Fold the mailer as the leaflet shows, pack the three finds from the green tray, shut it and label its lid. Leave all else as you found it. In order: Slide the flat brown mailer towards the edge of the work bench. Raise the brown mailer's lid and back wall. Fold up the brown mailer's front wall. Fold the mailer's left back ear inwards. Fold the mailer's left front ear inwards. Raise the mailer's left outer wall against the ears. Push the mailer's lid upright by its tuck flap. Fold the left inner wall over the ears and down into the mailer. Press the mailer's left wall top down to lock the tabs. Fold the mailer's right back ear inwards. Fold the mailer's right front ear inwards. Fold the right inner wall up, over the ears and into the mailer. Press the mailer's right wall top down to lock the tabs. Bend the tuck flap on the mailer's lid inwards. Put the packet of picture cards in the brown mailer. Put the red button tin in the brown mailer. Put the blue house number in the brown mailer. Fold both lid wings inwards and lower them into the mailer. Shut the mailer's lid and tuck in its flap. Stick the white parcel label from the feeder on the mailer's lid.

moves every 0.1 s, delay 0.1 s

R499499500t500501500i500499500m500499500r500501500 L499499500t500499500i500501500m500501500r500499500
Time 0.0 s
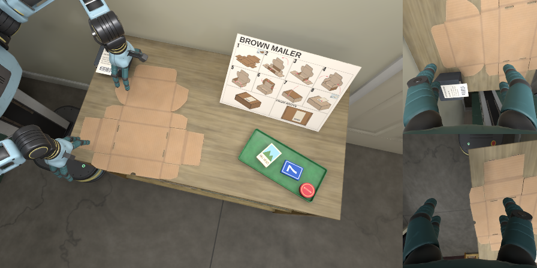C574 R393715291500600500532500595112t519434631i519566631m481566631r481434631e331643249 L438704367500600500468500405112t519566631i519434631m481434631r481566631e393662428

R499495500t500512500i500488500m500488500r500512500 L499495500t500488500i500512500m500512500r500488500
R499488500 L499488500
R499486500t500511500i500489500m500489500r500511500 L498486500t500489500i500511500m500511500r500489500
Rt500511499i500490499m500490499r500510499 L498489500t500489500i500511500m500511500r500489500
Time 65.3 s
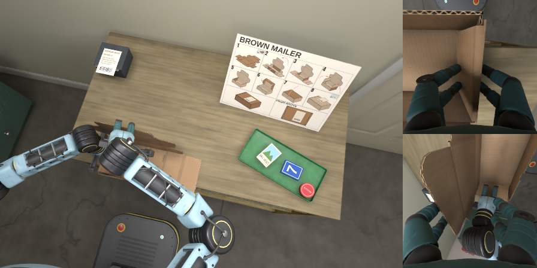C574 R439694301473587540475534409081t519452631i519549631m481548631r481452631e507677233 L413747301500600500402500522027t519522630i519478630m481479629r481520629e346688264

L495504500t500495500i500507499m500507499r500493499
L495502500t500495499i500508498m500508498r500492498
L495502500t500495499i500508498m500509498r500491498
Lt500495498i500509497m500510497r500491497
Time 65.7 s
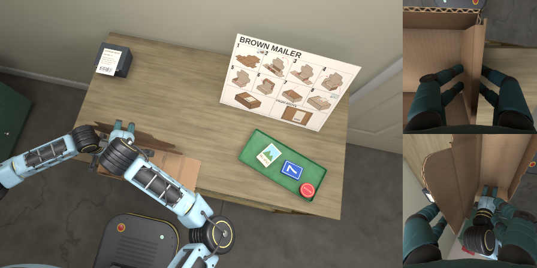C574 R439694301473587540475534409081t519452631i519549631m481548631r481452631e507677233 L412748301500600500402500522019t519517630i519482629m481482629r481516629e345689264

L496502500i500511497m500512497r500490497
L496502500t500494498i500512496m500513496r500489496
L496502500t500493498i500513496m500514496r500488496
Lt500492497i500513495m500515494r500486494
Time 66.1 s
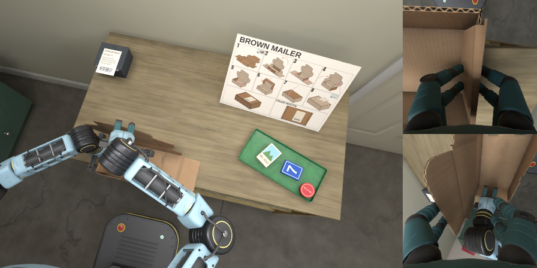C574 R439694301473587540475534409081t519452631i519549631m481548631r481452631e507677233 L411748302501600500402501522017t519517629i519483629m481483629r481516629e344689264

Rt500499501 Li500514495m500516494r500485494
Lt500491496i500515494r500484493
Lt500491497i500515494m500516494r500483493
Lt500490496m500516493r500483492
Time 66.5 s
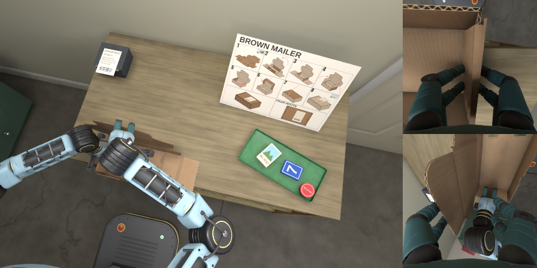C574 R439694301473587540475534409082t519451631i519549631m481548631r481452631e507677233 L411748302500600500402500522014t519516629i519486628m481485629r481515629e344689264

Lt500490496i500514494m500515493r500483492
Lm500514493r500483492
Lt500492497i500512494m500514493
Li500513494m500515493r500484492
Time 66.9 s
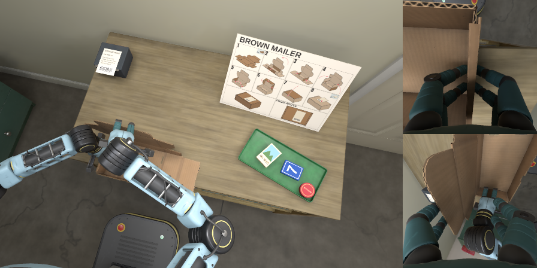C574 R439694301473587540475534409082t519451631i519549631m481548631r481452631e507677233 L411749302500600500402500522005t519512627i519491627m481490627r481510627e344689264

Lt500491496i500514493m500516492r500483491
Lt500490496i500515492m500517491r500482491
Lt500490495i500516491m500518490r500481490
Lt500489495i500517491m500519490r500480489
L499499498i500518490m500521489r500479489
L498498498t500488494i500519489m500522488r500478487
Lt500487494i500520488m500523487r500477487
hold
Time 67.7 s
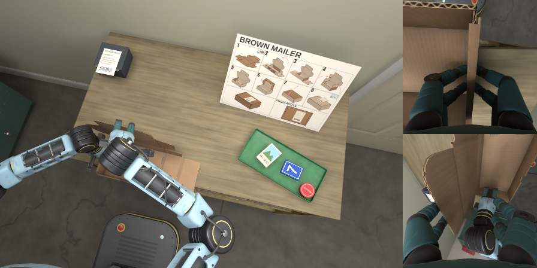C574 R439694301473587540475534409082t519451631i519549631m481548631r481452631e507677233 L411749301500600500402500522004t519511627i519491627m481490627r481509627e344689263

hold
Lr500477486
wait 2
R504499510500502500500
R507497521500504500500
R509491528500505500500
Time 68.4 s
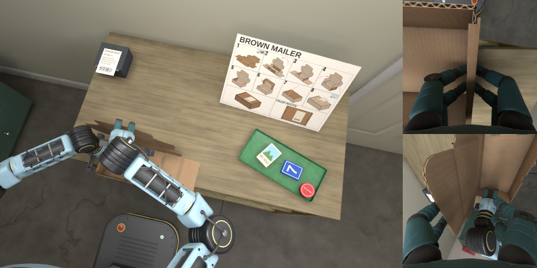C574 R440694302473587541474534410082t519451631i519549631m481548631r481452631e507677233 L410748301500600500402500522004t519511627i519491627m481490627r481509627e344689263

R509483526500504500500 L500500499
R506474517
R503466508 Lt500491496i500515492m500518491r500482491
R501462501 Lt500497498i500505497m500506497r500494497
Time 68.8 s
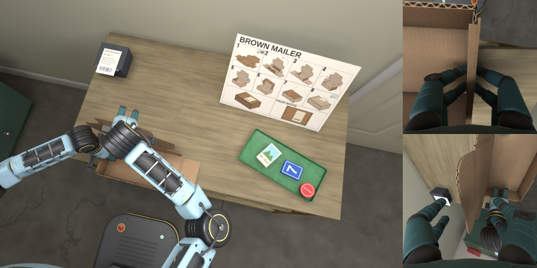C574 R442687311475588541470534411082t519451631i519549631m481548631r481452631e504672238 L410749301500600500402500522004t519511627i519491627m481490627r481509627e344689263

R503462496t500505500i500494500m500494500r500506500 Lt500501500i500499500m500499500r500501500
R520475486t500511500i500488500m500487500r500512500 Lt500502500i500498500m500498500r500502500
R539491475t500511500i500488500r500512500
R555504467500501500500t500511500i500488500m500488500r500512500
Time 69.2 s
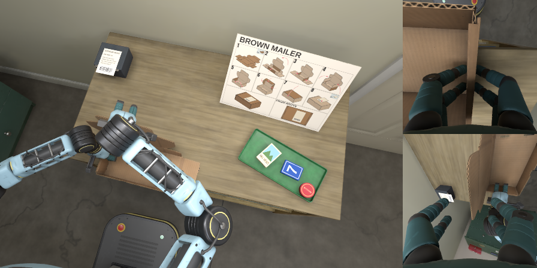C574 R445678309475587542470534411068t519458632i519542631m481541631r481458631e505669240 L410749301500600500402500522008t519513627i519489627m481487628r481512628e344689263

R562511463500502501500t500511500i500488500m500488500r500512500
R563517468498505504500t500512500i500488500m500488500r500512500e539510446
R560522477496510508500t500512500i500488500m500488500r500512500 L500497499
R554526487493514512500t500513500i500488500m500488500r500512500 L498488499500501500500
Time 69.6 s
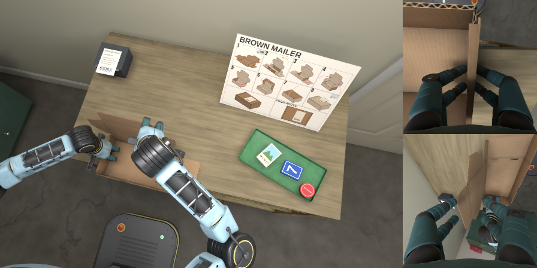C574 R466682298473587542465532412037t519473632i519527631m481526631r481474631e521672221 L411748301500600500402500522009t519513627i519488627m481487628r481512628e344689263

R547527496492517514500t500513500i500487500m500488500r500513500 L497478499500502500500
R542527500492519515500t500512500i500487500m500488500r500513500 L497470498500503500500
R539527502492519516500t500504499i500495499m500495499r500505499 L496466498500503499500t500507503i500493503m500494503r500506503
R538527503493519516500t500507497i500490496m500490496r500510496 L496464497499502495500t500504503i500498502m500498502r500502502
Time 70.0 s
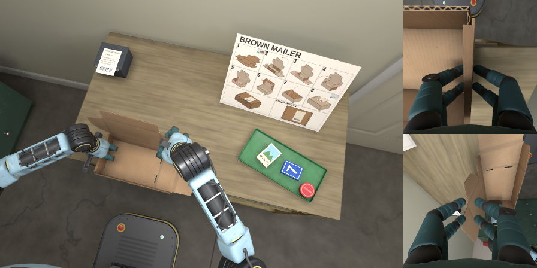C574 R481691297467585540444517419010t519487632i519513631m481514631r481487631e525674210 L410741301501600500403501524011t519515628i519487628m481486628r481513628e342687265

R538528503493519516500t500503499i500498499m500498499r500503499 L496466497497501489500t500499501i500505500m500506499r500494499
R537527503493520516500t500505498i500494498m500494498r500506498 L495475499496501484500t500487496i500519492m500519492r500481492
R537527503493520516500t500506498i500492497m500492497r500508497 L494486500495501481500t500498501i500500502m500500502r500500502
R537527504493520516500t500499501i500501502m500501502r500499502 L492494501494500479500t500500502i500498503m500498503r500503503
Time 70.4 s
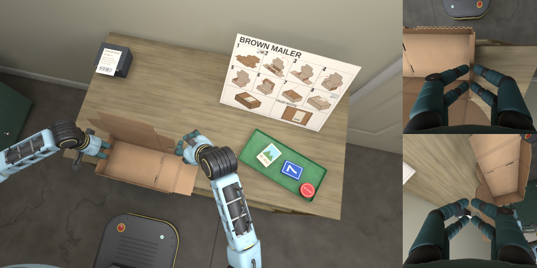C574 R493700298460582541427499432000t519493629i519507629m481508629r481493629e527676203 L409732300515599497404515526000t519510628i519495626m481493627r481506627e335686264

R535527503492519516500t500499501i500501501m500501501r500500501 L491497501494500478500t500501503m500497504r500504504
R524527503491519515500t500496502i500504502m500505502r500496502 L491498501494500478500t500499501i500497502m500498502r500502502
R511527503490518515500t500498501i500502501m500502501 L491500501495500479500t500491496i500513494m500513494r500487494
R500528503490517515500r500498501 L493506501496500485500t500499500i500499500m500501500r500499500
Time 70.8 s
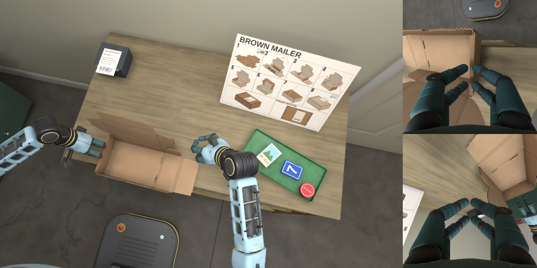C574 R501707300455578543417482447003t519490631i519509630m481510630r481491630e526677201 L408731301535593491410536524006t518511631i519489630m481489631r481511631e329687260

R495527503490517516500 L495512500t500494498i500508497m500509496r500491496
R494528503489517516500 L498514500i500506498m500508497r500492497
R494528503489517516500 L499513499t500503501i500496502m500497501r500503501
R494527503489517516500 L500512499t500503502m500496502r500504502
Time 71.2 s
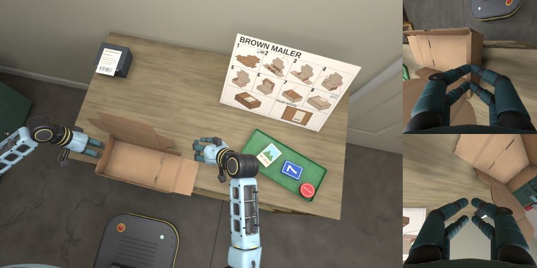C574 R500717301449574543414459468005t519490631i519510631m481511631r481490631e523682201 L407735301544589488414545523000t519508630i519494629m481493629r481506629e326689256

R494527503489517516500 L499511498
R493527503490517516500 L499512498
R494528503489517516500 L500514498m500498502
R494528504489517516500 L500514498500500501500i500498502
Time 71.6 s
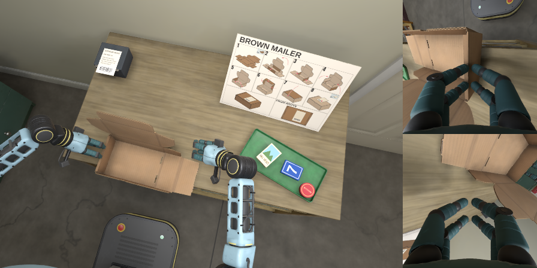C574 R498725302444570544419443487005t519490631i519510631m481511631r481490631e520685202 L406736301545589489414546523004t518510631i519490630m481490630r481510631e325689256

R495528504489517516500 Lm500499502
R495528504489517517500 L501513498
R495528504489517517500 Li500499502
R494528504489517516500
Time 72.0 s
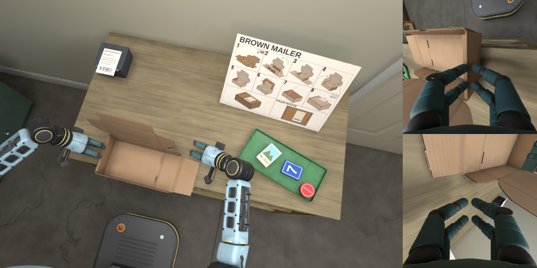C574 R496735303439564547432428511005t519490631i519510631m481511631r481490631e515691204 L406736301546588489415547523005t518510631i519489630m481489631r481510631e325689256

R495528505489517516500 Li500500502
R495528505489516516500
R495527504490516515500
R496520503493512511500 Li500500502
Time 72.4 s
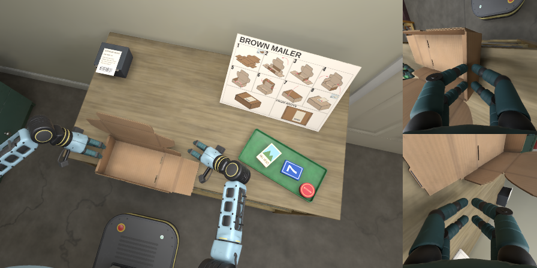C574 R494743305437559551450419531005t519490631i519510631m481511631r481490631e510694205 L406736301546588489415547523005t518510631i519489631m481489631r481510631e325689256

hold
Lm500501501
Li500500502
Li500501503
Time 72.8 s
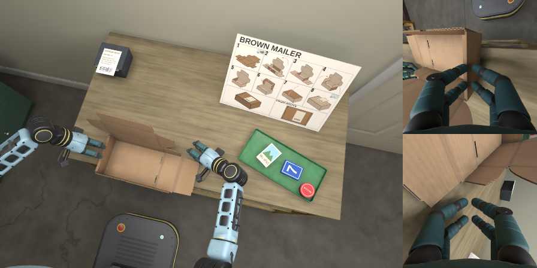C574 R494746305437557553456418537005t519490631i519510631m481511631r481490631e509695205 L406736301546588488415547523005t518510631i519489631m481489631r481510631e325689256

hold
hold
hold
R501501502
hold
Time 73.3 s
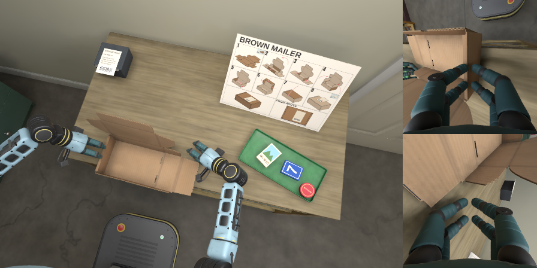C574 R494746305437557553456418537005t519490631i519510631m481511631r481490631e509695205 L406736301546588488415547523005t518510631i519490632m481489632r481510631e326689256

R501501502 Lm500501500
Li500500501
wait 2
L502509498t500505500i500494502m500495500r500506500
L502503498i500493502m500494500
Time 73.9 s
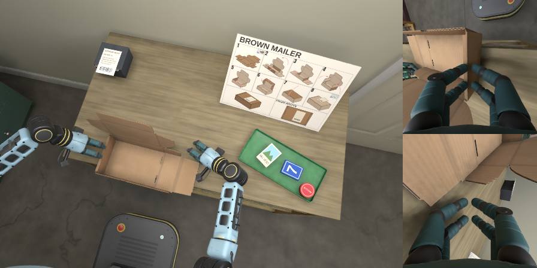C574 R494746306437557553456418537005t519490631i519510631m481511631r481490631e509695206 L406736301546588488415547523004t518510631i519490631m481490631r481510631e326689256

L502489498t500514500i500481501m500482500r500515500
L505475497501500503500i500479501m500486500
L513471495503500508500m500491500
L522480492504500515500i500497499
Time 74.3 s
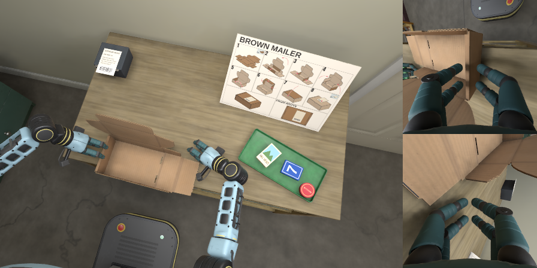C574 R494747306437557553456418537005t519490631i519510631m481511631r481490631e509695205 L407733301543589488414545523034t519523631i519473632m481475632r481523631e326688257

L531490490505500520500i500503499
L536496491506500522500i500505499
L538498491507500523500
L537502491507500523500
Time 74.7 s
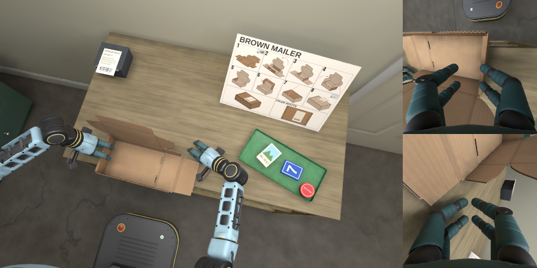C574 R494746306437557553456418537005t519490631i519510631m481511631r481490631e509695205 L416729299524597493407525525036t519525631i519473631m481474631r481526631e340686264

L531515492506500520500
L524531493505500516500
L515547495503500510500
L507555497502500505500
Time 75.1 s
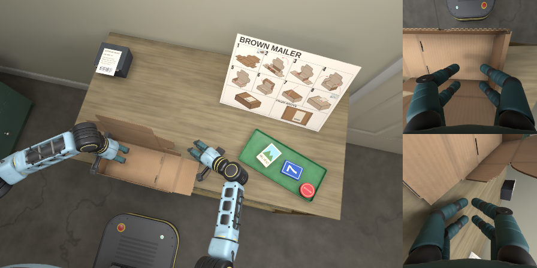C574 R494746306437557553456418537005t519490631i519510631m481511631r481490631e509695205 L426735297503600499403503526035t519525631i519474631m481474631r481526631e355686267

L501548498
L499536498
L498525499
L499519499
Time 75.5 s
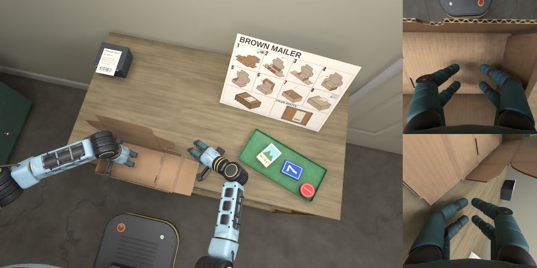C574 R494746306437557553456418537005t519490631i519510631m481511631r481490631e509695205 L427749296500600500403500526035t519525631i519474631m481474631r481526631e357689264

L499513499
hold
hold
hold
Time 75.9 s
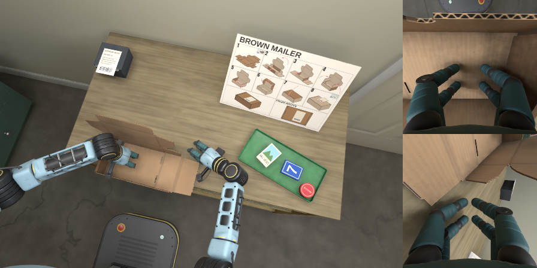C574 R494746305437557553456418537005t519490631i519510631m481511631r481490631e509695206 L427751296500600500403500526035t519526631i519475631m481475631r481526631e358689264

R482503509 Lm500499500r500499500
R465505514
R458505505
R462503489500499500500 Lt500499500
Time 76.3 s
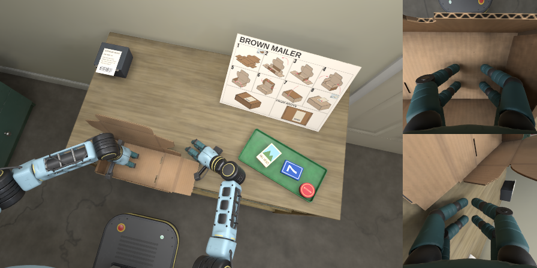C574 R490747307437557553456418537005t519490631i519510631m481511631r481490631e507696207 L427751296500600500403500526035t519526631i519475631m481475631r481526631e358689264

R470501475500493500500 Li500500501m500499501
R475500471500486501500
R476499474500480501500
R475499479500476501500
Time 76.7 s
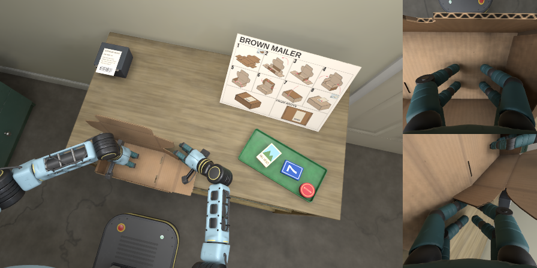C574 R479748301433557548453418533005t519490631i519510631m481511631r481490631e506698202 L427751296500600500403500526035t519526631i519475631m481475631r481526631e358689264

R472497482500474500500
R470496482500475500500 Lm500498501r500498501
R467495481500482500500
R466495482499492500500
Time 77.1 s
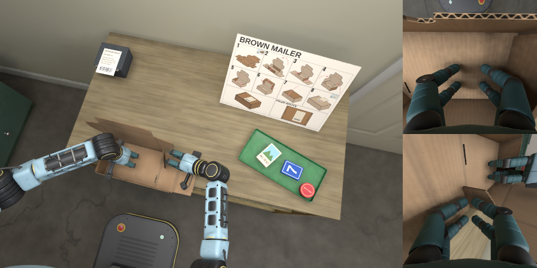C574 R470747295423557528446418519004t519490631i519510631m481511631r481490631e505698205 L427751296500600500403500526035t519526631i519475631m481475631r481526631e358689264

R465496490499505500500i500501501e500505481
R466498501500516500500 Lt500498500i500499501
R468499513500522500500 Lr500498500
R473499520500524501500m500503502
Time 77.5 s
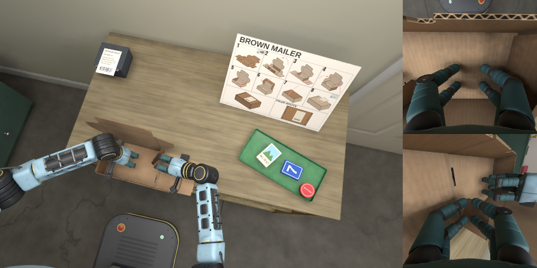C574 R459746292425558532447419523005t519490631i519511631m481508630r481490631e504700200 L427751296500600501403500526035t519526631i519475631m481475631r481526631e358689264

R481499518500518501500 Lm500498501
R492499510m500503502 Lr500498500
R508500499501499500500 Lm500498501
R523500489500491500500m500502501
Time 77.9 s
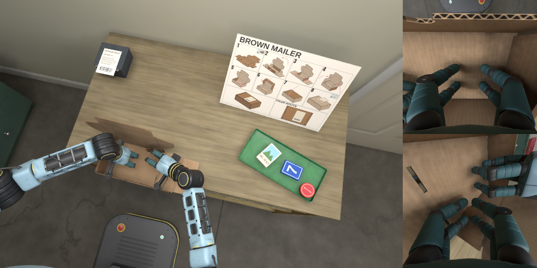C574 R454746297432557545452418532005t519490631i519511632m481510631r481490631e502701198 L427751296500600500403500526035t519525631i519474631m481475631r481526631e358689264

R536500485500489500500 Lt500499501
R543500483500490500500
R546500482500490500500 Li500500501
R546500480500487500500
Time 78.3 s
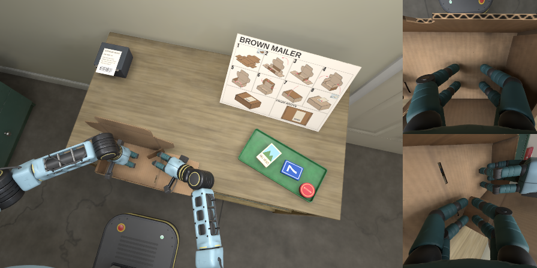C574 R465746293427557538449418527005t519490631i519511632m481511632r481490631e507698197 L427751296500600500403500526035t519525631i519474631m481475631r481525631e358689264

R543499479500484500500m500499499 Lt500499500
R540499476500482499500 Lm500497500
R535500467498486493500
R528502455496491487500
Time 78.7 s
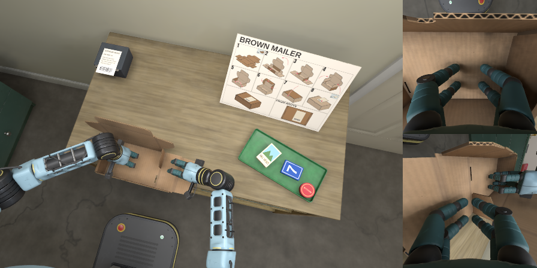C574 R477746286423558527446418519005t519490631i519511632m481511631r481490631e511696198 L427751296500600500403500526035t519526631i519475631m481475631r481524631e358689264

R516502442495496485500
R503502435496498488500
R491502432 Lr500500501
R481502435 Lm500499501
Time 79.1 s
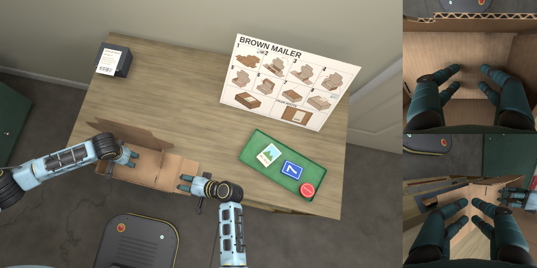C574 R484747270430569520434427518005t519490631i519511632m481510631r481490631e518690186 L427751296500600500403500526035t519526631i519475631m481474631r481524631e358689264

R466501456
R455500482 Li500499500r500501500
R461500509 Lt500498500
R475500525 Lm500499500
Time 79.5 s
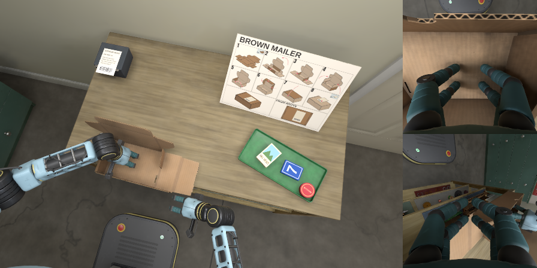C574 R475747254432571519432429518005t519490631i519511632m481510631r481490631e521684172 L427751296500600500403500526035t519526631i519475631m481474631r481525631e358689264

R488500534500500500500 Lm500500501
R493499538 Lt500498500m500501500
R492499538
R488499538 Lr500502501
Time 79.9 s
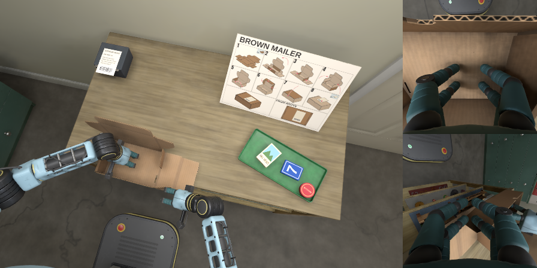C574 R469747264431570518432429518005t519490631i519511632m481510631r481490631e516691182 L427751296500600500403500526035t519526631i519475631m481474631r481525631e358689264

R485498536
R483497535
R482496534
R480496532 Li500499501
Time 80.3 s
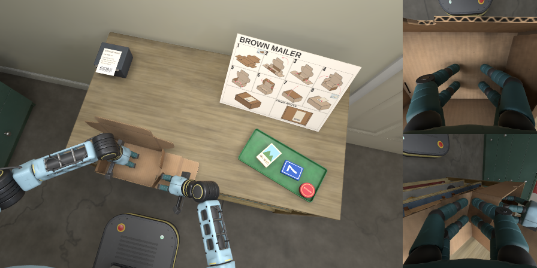C574 R465747274431570518432429518005t519490631i519511632m481510631r481490631e513694190 L427751296500600500403500526035t519526631i519475631m481474631r481525631e358689264

R475497523 Lm500501501
R469497513i500501500 Lm500502501r500503500
R465499501
R466499493i500503500 Li500498501
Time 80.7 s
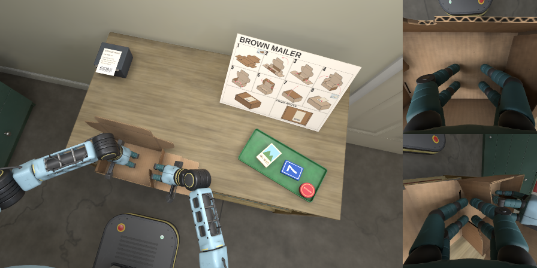C574 R457746282431570518432429518003t519490631i519508631m481510631r481490631e508697198 L427751296500600500403500526035t519526631i519475631m481474631r481525631e358689264

R475500491i500503501
R489500494i500503501 Lm500502500
R512500497i500503501 Lt500497499
R533500498 Lt500497500
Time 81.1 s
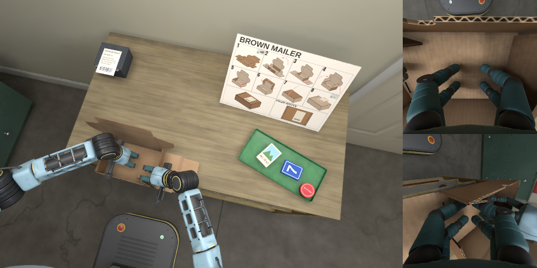C574 R450746280432571519432429518004t519490631i519510631m481510631r481490631e507698197 L427751296501600500403500526035t519526631i519475631m481474631r481527631e358689264

R548500495 Lr500500501
R554500490
R554499484i500499500 Lr500499501
R552499480500500501500t500494500i500505500m500506500r500494500 Lm500503500
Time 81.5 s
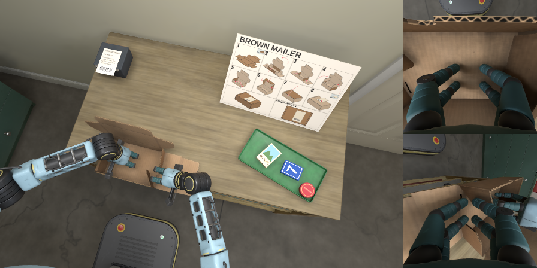C574 R464746278432570519432429518006t519490631i519512631m481510631r481490631e513694193 L427751296500600500403500526033t519525631i519475631m481474631r481527631e358689264

R542499475504501505500t500485500i500514500m500515500r500485500 Li500497500r500499500
R532498472509502511500 Lt500499500
R523498469513503515500 Lr500498500
R519499465514504517500
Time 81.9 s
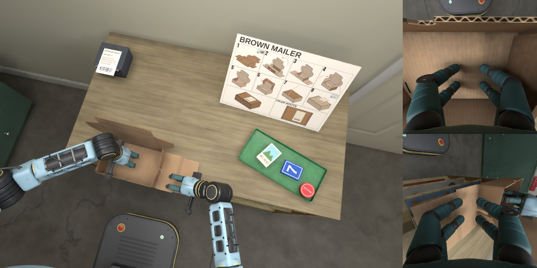C574 R477745270427564523437424515031t519476631i519523631m481522631r481477631e517691182 L427751296500600500403500526034t519525631i519474631m481474631r481527631e358689264

R513500456512504515500 Li500498501
R507501450509503511500e496489451
R502501459506502507500e497489462 Lr500497500
Lt499500500
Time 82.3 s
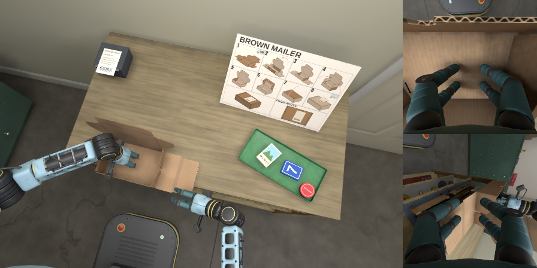C574 R481745259420550533449414508035t519475631i519526631m481525631r481475631e515689171 L427751296500600501403500526034t519525631i519474631m481474631r481527631e358689264

Lm500504500
R499500498 Lr500496500
hold
Li500499501
